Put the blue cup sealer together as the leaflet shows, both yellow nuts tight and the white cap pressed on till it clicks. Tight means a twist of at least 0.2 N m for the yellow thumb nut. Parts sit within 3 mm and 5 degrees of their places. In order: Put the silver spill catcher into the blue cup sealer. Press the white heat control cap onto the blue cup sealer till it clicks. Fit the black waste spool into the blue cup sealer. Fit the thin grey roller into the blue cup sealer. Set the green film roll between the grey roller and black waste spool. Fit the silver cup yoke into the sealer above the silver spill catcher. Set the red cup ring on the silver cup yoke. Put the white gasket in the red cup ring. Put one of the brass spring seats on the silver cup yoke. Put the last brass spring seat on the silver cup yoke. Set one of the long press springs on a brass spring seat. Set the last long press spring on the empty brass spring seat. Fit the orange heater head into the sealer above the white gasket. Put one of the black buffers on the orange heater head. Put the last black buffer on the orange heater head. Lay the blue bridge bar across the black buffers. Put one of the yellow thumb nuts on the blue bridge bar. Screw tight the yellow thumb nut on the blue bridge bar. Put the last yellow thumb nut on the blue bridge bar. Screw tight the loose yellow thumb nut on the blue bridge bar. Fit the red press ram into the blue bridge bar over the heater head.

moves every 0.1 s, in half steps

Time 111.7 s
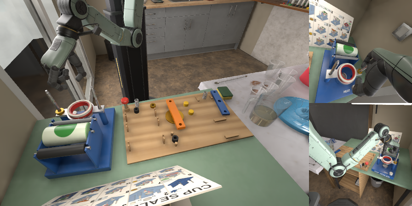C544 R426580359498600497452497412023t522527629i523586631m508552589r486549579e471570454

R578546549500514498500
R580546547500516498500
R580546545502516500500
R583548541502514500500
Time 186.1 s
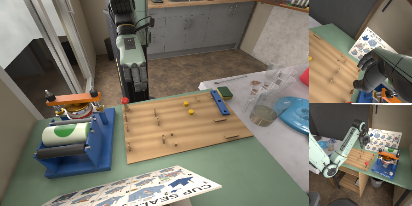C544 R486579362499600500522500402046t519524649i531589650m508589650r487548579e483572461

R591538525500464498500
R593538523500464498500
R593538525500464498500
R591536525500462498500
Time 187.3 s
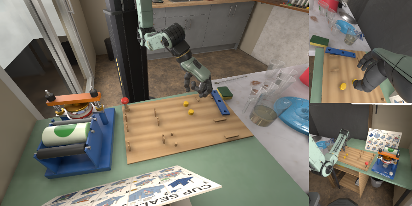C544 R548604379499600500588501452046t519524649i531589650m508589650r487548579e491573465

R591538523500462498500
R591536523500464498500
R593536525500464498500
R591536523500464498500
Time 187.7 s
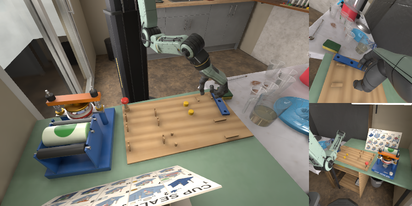C544 R571614386499600500599501483046t519524649i531589650m508589650r487548579e498571459

R585534521500466498500
R569526517500474498500
R550518512500482496500
R524508505500490496500
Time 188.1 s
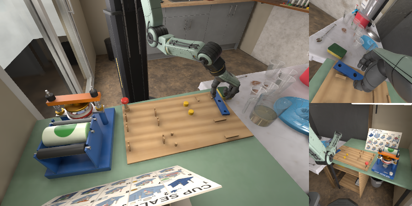C544 R586620390499600500600501504046t519524649i531589650m508589650r487548579e505568453

hold
hold
hold
hold
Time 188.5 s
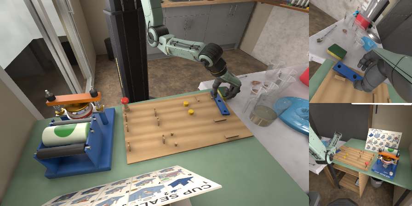C544 R587620390500600500600500505046t519524649i531589650m508589650r487548579e506568452

hold
hold
R502514500
R502528498500500502500
R502532498
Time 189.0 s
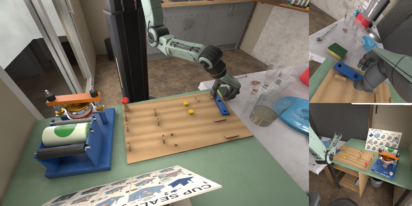C544 R587623390500600500600500505046t519524649i531589650m508589650r487548579e506568452

R502528500
R500524502
R498518500
hold
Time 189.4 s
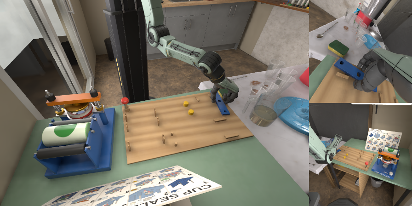C544 R587629390499600500600500505046t519524649i531589650m508589650r487548579e506568452

hold
R500500500
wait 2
R500504500
R500506500t500502500i500499500m500499500
R500506500t500505500i500496500m500496500
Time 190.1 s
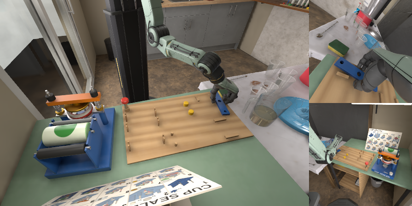C544 R587629390500600500600500505046t519524649i531589650m508588650r487548579e506568452

hold
R500508500i500496500m500495500
Rt500505500i500496500m500496500
Ri500496500m500495500
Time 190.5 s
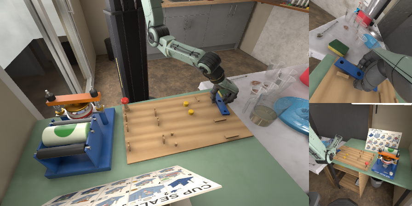C544 R587629390499600500600501505041t520525649i531585650m508584650r487548579e506568452

Rt500506500i500496500m500501500
Ri500496500
Rt500507499i500496500
Rt500508499i500501500
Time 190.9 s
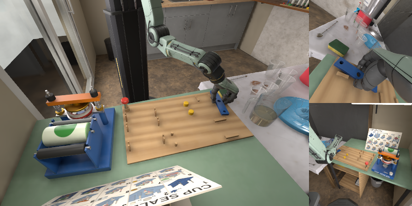C544 R587629390499600500600501505036t520527649i531581650m508584650r487548579e506568452

hold
R500506502t500511498i499495499m500495499r500500499
R502508502t501521495i498489498m499491497r500500497
Rt503529491i498485496m499487496r500500496
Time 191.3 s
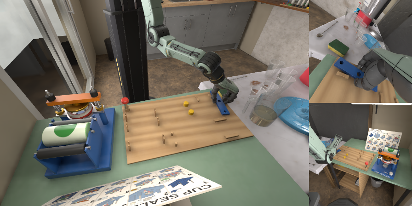C544 R587629390499600500600501505032t519530649i531581650m508581649r487548578e506568452

Rm499490496
Rt504528491i498485496m500489496r500500497
Rr500500497
Rr500500497
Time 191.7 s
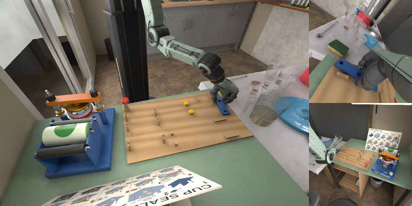C544 R587629390500600500600500505030t519531648i531580650m508581649r487548574e506568452

Rr500501497
R500504500r500501497
R500484500
R496458500r500501497
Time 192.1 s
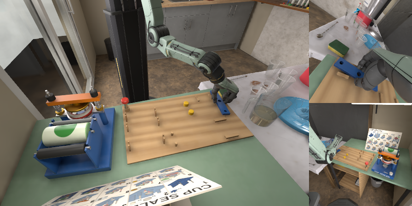C544 R587628390500600500600500505030t519532648i531580650m509581649r487549570e506568452

R484436495498502500500
R466430493500506500500
R444438488502514500500t503527492i498484495r500502499
R425452479502522500500
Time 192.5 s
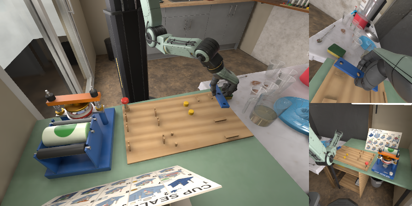C544 R580614388500600500600500499030t519532648i531580650m509581649r486551568e502569454

R415458477500526500500
R411458477500526502500
R409458477502524502500
R409458477502524502500
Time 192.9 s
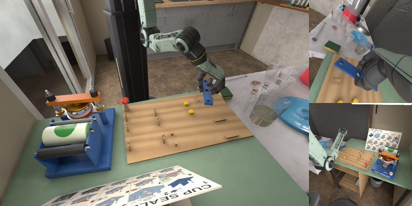C544 R561604383501600500598499480030t519531648i531580650m509581649r486552567e495571459

R409458477500524502500
R409458477500524502500
R409458477500524502500
R411456475500524502500
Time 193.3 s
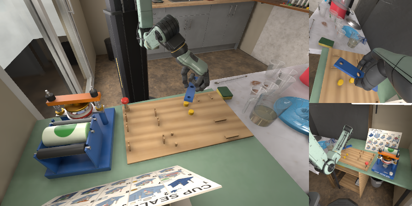C544 R541595378501600500593499463030t519531648i531580650m509581649r486552567e490572461

R409456475502524502500
R409456477502524502500
R409456475500526502500
R409456475500526502500
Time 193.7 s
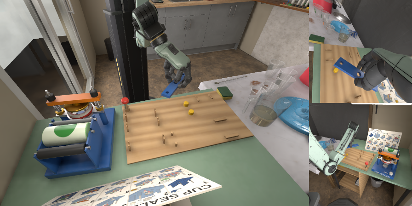C544 R521586373501600500584499446030t519531648i531580650m509581649r486552567e486572459

R409456477502524502500
R409456477502524502500
R409456475500524502500
R409456475500524502500
